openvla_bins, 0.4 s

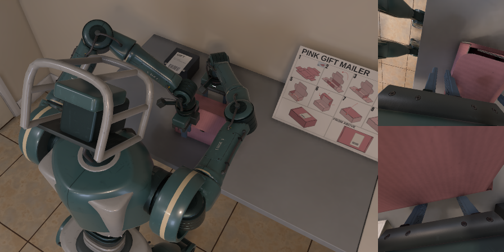R 103 -100 1385, 0 60 80, -89 -36 27, 70. L -10 19 1236, 0 60 80, 45 -71 54, 18. Base. Camera 1964, 0 -60 -80

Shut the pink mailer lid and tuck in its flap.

127 128 128 128 128 128 162 143 110 154 136 131 125 54 128 128 128
